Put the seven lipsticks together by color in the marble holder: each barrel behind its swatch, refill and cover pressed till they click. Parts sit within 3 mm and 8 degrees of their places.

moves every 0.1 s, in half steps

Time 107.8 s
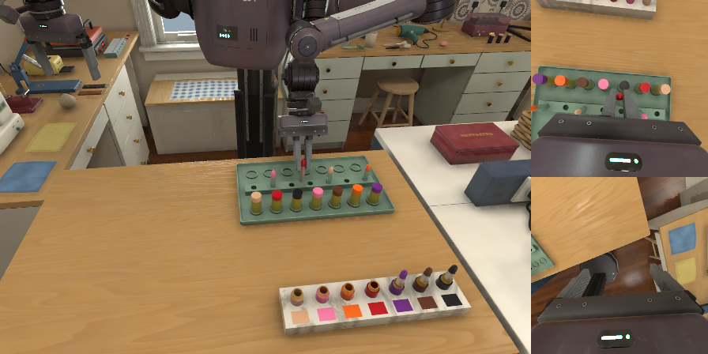C541 R388581429500600500402500518110e379502505 L524625397506588453401500488012e588540442

L541488406e516502513
L541492406e507504505
L540494408e498504498
L540494410
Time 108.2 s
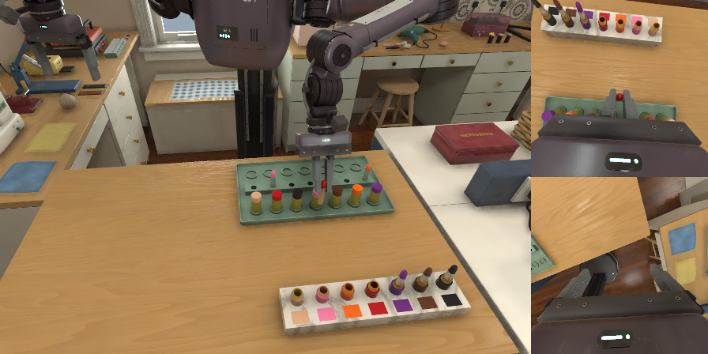C541 R388581429500600500402500518110e379502505 L533624375506588453401500488012e590540444

L540494410
L538494408
L540494408
L540494408
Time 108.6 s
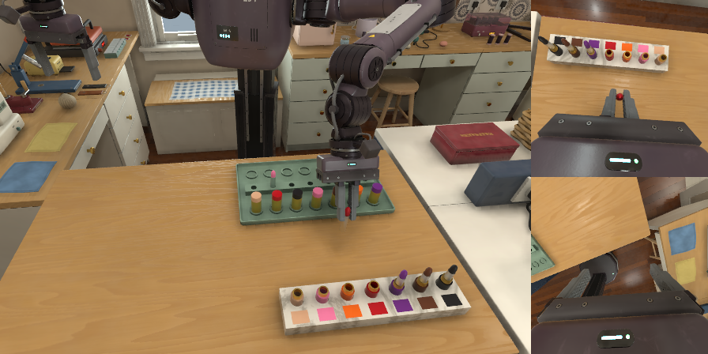C541 R388581429500600500402500518110e379502505 L542623355506588453401500488012e587541440

L538496410
L537498414e452504464
L534502421e446506463
L526508442
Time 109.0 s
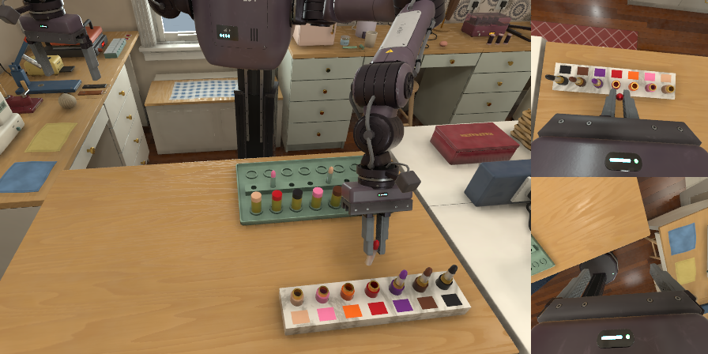C541 R388581429500600500402500518110e379501505 L551623335505588453401500488012e578542434

L515514464
L507514485
L502508498
hold
